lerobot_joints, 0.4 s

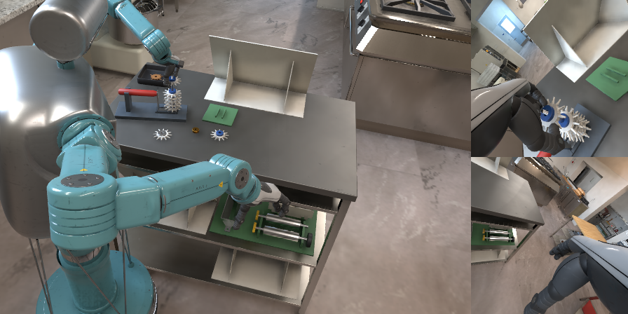R joints 40 120 -39 128 92 -38 27, 386 -442 197, 0 0 -100, 100 0 0, 96, tips 15 -12 123, 21 106 124, 4 106 125. L joints 121 51 -116 130 67 -98 124, 442 280 147, -3 2 -100, -66 -75 0, 25, tips 15 -20 107, 16 -74 107, 6 -45 63. Torso joints 291. Base. Camera 2 -919 904, 40 64 -66, 88 -46 9
{"right_j1.pos": 39.8, "right_j2.pos": 120.2, "right_j3.pos": -38.8, "right_j4.pos": 127.8, "right_j5.pos": 92.1, "right_j6.pos": -37.9, "right_j7.pos": 27.2, "right_grip.pos": 100, "right_thumb_x.pos": 15.0, "right_thumb_y.pos": -12.0, "right_thumb_z.pos": 123.1, "right_index_x.pos": 21.2, "right_index_y.pos": 105.6, "right_index_z.pos": 124.3, "right_middle_x.pos": 4.0, "right_middle_y.pos": 106.3, "right_middle_z.pos": 125.3, "left_j1.pos": 121.4, "left_j2.pos": 51.3, "left_j3.pos": -116.2, "left_j4.pos": 129.7, "left_j5.pos": 66.9, "left_j6.pos": -97.6, "left_j7.pos": 124.2, "left_grip.pos": 26, "left_thumb_x.pos": 15.4, "left_thumb_y.pos": -19.9, "left_thumb_z.pos": 106.6, "left_index_x.pos": 16.4, "left_index_y.pos": -74.1, "left_index_z.pos": 107.0, "left_middle_x.pos": 6.2, "left_middle_y.pos": -44.9, "left_middle_z.pos": 63.3, "t1.pos": 290.8, "forward.pos": 0.0, "left.pos": 0.0, "turn_left.pos": 0.0}

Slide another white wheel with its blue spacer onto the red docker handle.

{"right_j1.pos": 39.8, "right_j2.pos": 120.2, "right_j3.pos": -38.8, "right_j4.pos": 127.7, "right_j5.pos": 92.1, "right_j6.pos": -37.9, "right_j7.pos": 27.1, "right_grip.pos": 100, "right_thumb_x.pos": 15.0, "right_thumb_y.pos": -12.0, "right_thumb_z.pos": 123.1, "right_index_x.pos": 21.2, "right_index_y.pos": 105.6, "right_index_z.pos": 124.3, "right_middle_x.pos": 4.0, "right_middle_y.pos": 106.3, "right_middle_z.pos": 125.3, "left_j1.pos": 117.6, "left_j2.pos": 53.3, "left_j3.pos": -117.9, "left_j4.pos": 131.8, "left_j5.pos": 59.9, "left_j6.pos": -94.5, "left_j7.pos": 128.2, "left_grip.pos": 10, "left_thumb_x.pos": 16.9, "left_thumb_y.pos": -29.6, "left_thumb_z.pos": 103.6, "left_index_x.pos": 18.1, "left_index_y.pos": -65.4, "left_index_z.pos": 104.3, "left_middle_x.pos": 6.2, "left_middle_y.pos": -44.9, "left_middle_z.pos": 63.2, "t1.pos": 290.7, "forward.pos": -0.2, "left.pos": 0.1, "turn_left.pos": 0.0}
